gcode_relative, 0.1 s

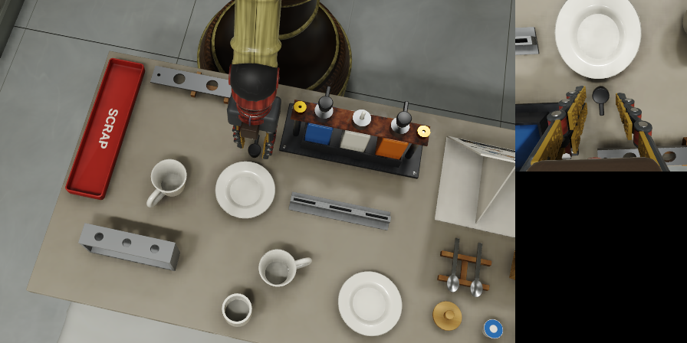R 562 302 57, 1 0 -100, 38 -93 0, 43. Camera 965 582 1221, -29 -19 -94, -57 82 0

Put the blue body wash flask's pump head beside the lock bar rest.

G91 G1 X0.4 Y-0.2 Z21.9
